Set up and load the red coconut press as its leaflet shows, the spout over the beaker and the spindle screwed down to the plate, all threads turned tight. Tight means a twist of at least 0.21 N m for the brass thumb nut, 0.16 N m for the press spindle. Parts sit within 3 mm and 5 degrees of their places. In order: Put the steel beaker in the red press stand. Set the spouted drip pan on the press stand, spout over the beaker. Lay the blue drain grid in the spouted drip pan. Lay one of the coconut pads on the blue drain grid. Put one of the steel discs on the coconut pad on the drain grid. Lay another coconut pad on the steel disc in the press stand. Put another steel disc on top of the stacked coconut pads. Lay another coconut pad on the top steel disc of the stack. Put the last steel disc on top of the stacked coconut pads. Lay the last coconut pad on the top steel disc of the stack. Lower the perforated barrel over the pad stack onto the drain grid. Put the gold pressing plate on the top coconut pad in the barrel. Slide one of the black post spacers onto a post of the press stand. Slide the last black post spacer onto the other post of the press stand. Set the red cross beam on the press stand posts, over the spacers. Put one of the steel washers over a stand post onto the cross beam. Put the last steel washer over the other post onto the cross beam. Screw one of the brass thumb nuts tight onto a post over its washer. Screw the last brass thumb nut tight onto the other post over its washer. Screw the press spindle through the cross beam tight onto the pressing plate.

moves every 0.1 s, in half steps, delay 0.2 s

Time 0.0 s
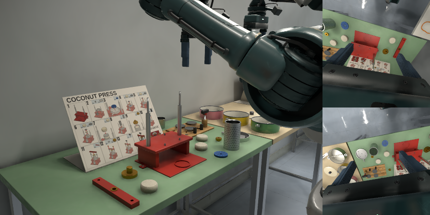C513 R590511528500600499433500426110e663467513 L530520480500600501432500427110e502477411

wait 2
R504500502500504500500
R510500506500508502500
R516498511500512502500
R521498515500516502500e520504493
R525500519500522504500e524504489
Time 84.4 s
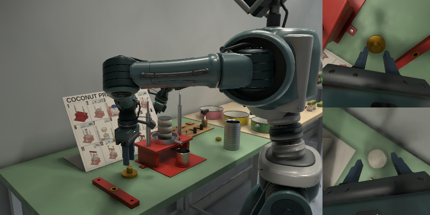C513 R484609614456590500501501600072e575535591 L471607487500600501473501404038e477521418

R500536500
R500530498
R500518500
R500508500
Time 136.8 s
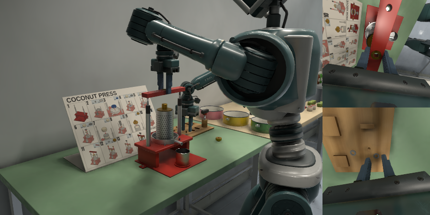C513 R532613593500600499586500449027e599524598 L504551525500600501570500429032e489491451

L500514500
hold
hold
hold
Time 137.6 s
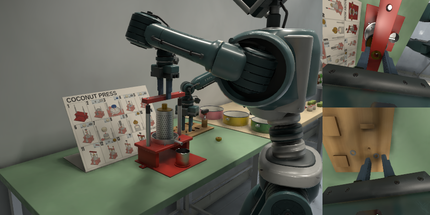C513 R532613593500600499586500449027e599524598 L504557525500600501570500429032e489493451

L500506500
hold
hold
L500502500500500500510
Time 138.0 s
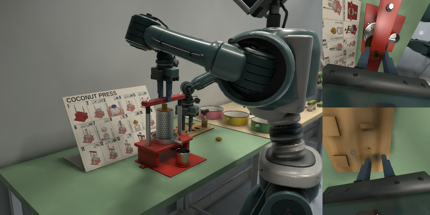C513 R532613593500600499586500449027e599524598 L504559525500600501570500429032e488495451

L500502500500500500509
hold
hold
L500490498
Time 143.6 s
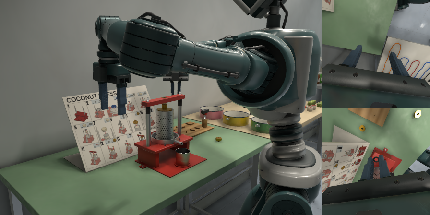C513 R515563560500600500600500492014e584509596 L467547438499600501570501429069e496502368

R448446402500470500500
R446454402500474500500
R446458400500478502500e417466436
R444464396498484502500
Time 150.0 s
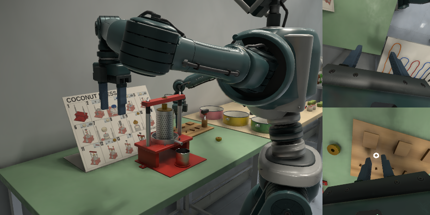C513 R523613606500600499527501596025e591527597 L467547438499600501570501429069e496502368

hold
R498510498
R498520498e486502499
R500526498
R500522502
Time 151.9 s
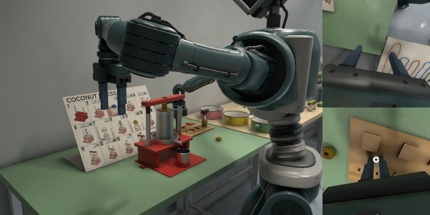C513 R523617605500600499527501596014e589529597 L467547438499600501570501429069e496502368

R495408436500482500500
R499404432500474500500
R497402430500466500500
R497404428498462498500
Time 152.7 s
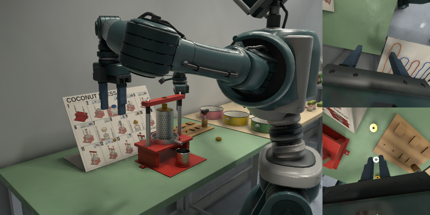C513 R521581580500600499492501600014e594517598 L467547438499600501570501429069e496502368

R497412422498464498500
R495412422500468498500
R496416416500474500500
R496426414500482500500
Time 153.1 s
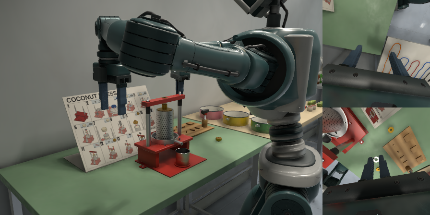C513 R521561564500600499463501593014e588510597 L467547438499600500570501429069e496502368

R497448420e451462478
R497474428
R498504454498500500500
R499520480
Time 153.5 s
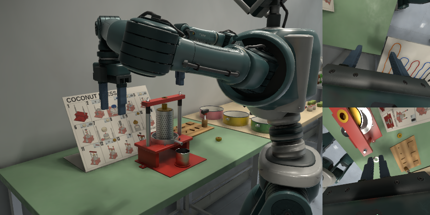C513 R520546546500600500450500587014e578502593 L467547438499600500570501429069e496502368

R500518496
hold
hold
hold
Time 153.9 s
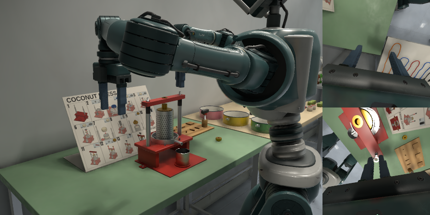C513 R520548540500600499450501587014e574501592 L467547438499600501570501429069e496502368

R500506502
R500512502
R500514500
R500512500
hold
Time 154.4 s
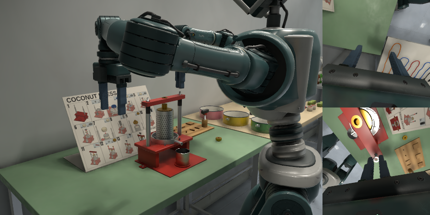C513 R520549540500600499450501587014e574502592 L467547438499600501570501429069e496502368

hold
R500500500
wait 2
R500502500
R500504500
R500506500
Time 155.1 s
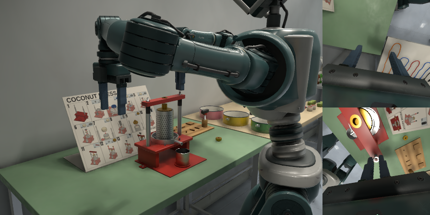C513 R520551540500600499450501587014e574503592 L467547438499600501570501429069e496502368

R500508500
R500512500
R502518500
R502518500
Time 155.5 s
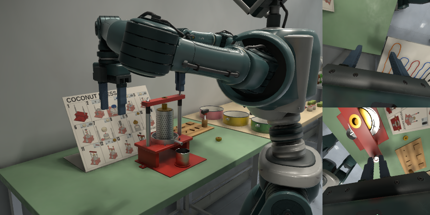C513 R520552540500600499450501587014e574503592 L467547438499600501570501429069e496502368

R500516500
hold
hold
hold
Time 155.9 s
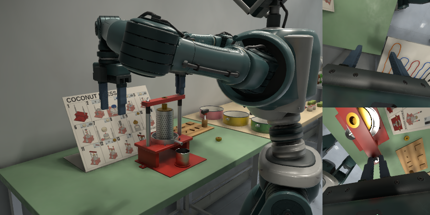C513 R520555540500600499450501587014e574505592 L467547438499600501570501429069e496502368

R500500500500500500511
hold
hold
hold
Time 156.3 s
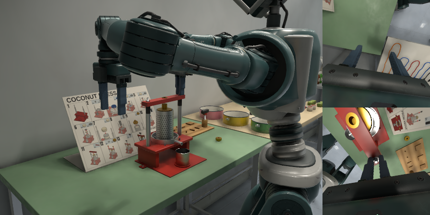C513 R520556540500600499450501587016e574505592 L467547438499600501570501429069e496502368

R500496500
R500482500
R506470504
R523472517500496500500
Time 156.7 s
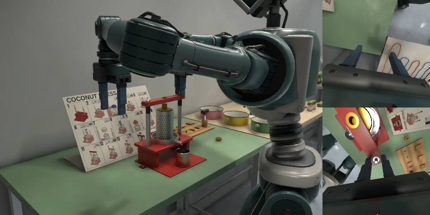C513 R520555540500600499450501587025e574505592 L467547438499600501570501429069e496502368

R545488532500486500500
R564522545500462500500
R574554551500438500504
R568568549500424498500e591536518
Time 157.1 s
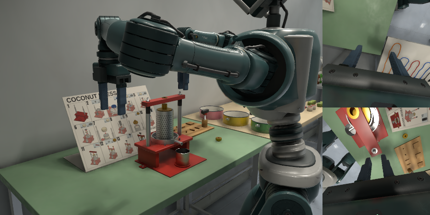C513 R525550543500600499447501585025e580504594 L467547438499600501570501429069e496502368

R560568543500418498507e584530510
R554566538500416500500e582526503
R553566536500414500503
R549566534502414500500
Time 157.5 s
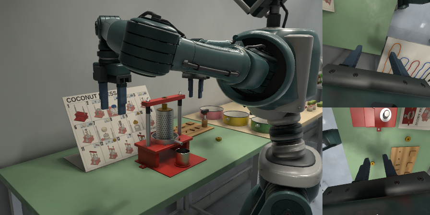C513 R539563554500600499412501547033e599512599 L467547438499600501570501429069e496502368

R549568534500416500503
R549572536500416500500
R552576538500416500503
R556584540500422500500
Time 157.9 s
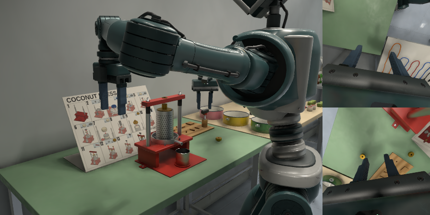C513 R550578561500600499401500486039e616517598 L467547438499600501570501429069e496502368

R562592543500432500500
R560592541502458500500
R554584538502482500500
R533564523
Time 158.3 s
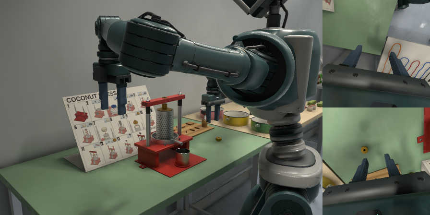C513 R562596570500600499423499436042e630519594 L467547438499600501570501429069e496502368

R514542509
R502520502500500500500
hold
hold
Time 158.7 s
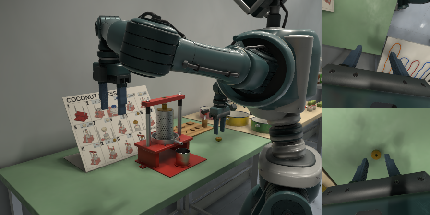C513 R570610575500600500429500430042e633519592 L467547438499600501570501429069e496502368

R500500500
R498506500
R500516500
R500526500
R500532500
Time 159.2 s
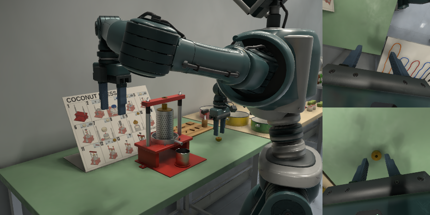C513 R570612576500600500429500430042e633519593 L467547438499600501570501429069e496502368

R500528500
R500520500
R500510500
R500504500
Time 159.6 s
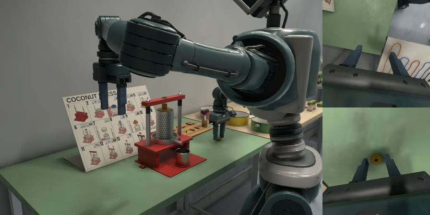C513 R570617576500600500429500430042e629521594 L467547438499600501570501429069e496502368

hold
R500500500500500500479
hold
hold
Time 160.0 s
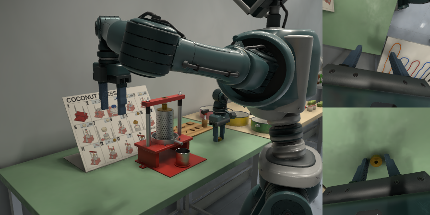C513 R570619576500600500429500430042e629521594 L467547438499600501570501429069e496502368

hold
hold
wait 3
R500484500
R498462498
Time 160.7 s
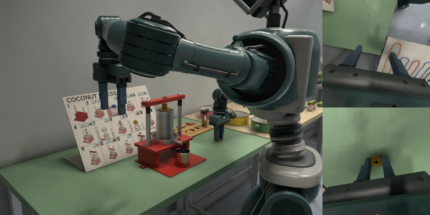C513 R570619576500600500429500430027e629521594 L467547438499600501570501429069e496502368

R494432496500498500500
R490406494500496500500
R478388491500490500500
R469382485500484500500
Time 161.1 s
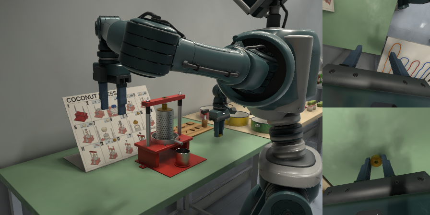C513 R569611575500600500429500429027e632519593 L467547438499600501570501429069e496502368

R455384478500480498500
R447392472500478498500
R440396459500474500500
R438402447498472500500e411482528 Le500500500
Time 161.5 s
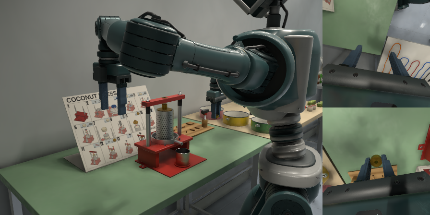C513 R563587572500600500437500423027e634518592 L467547438499600501570501429069e496502368

R437408437498470500500
R435414433500470500500
R429422429500470500500
R423428429500470500500
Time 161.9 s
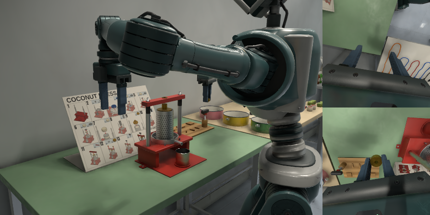C513 R550565562500600499453499411027e616514597 L467547438499600500570501429069e496502368

R419436429500472500500e373454483
R415442426500472500500
R411448426500474502500
R409454424498474502500
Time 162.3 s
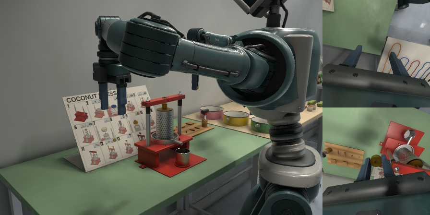C513 R534550547501600500474500403027e589506597 L467547438499600500570501429069e496502368

R407464424498478500500
R405470422500482500500e399472430
R403482422500486502500e405478422
R403494422500492502500e417484420
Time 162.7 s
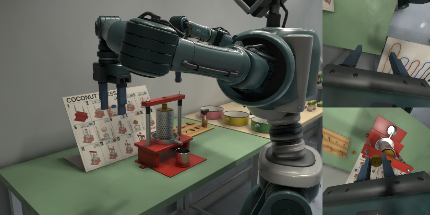C513 R515540530501600499493499400027e563499586 L467547438499600500570501429069e496502368

R409514428500496502500e423502421
R421530439e437514429
R450538460e462516456
R477536483
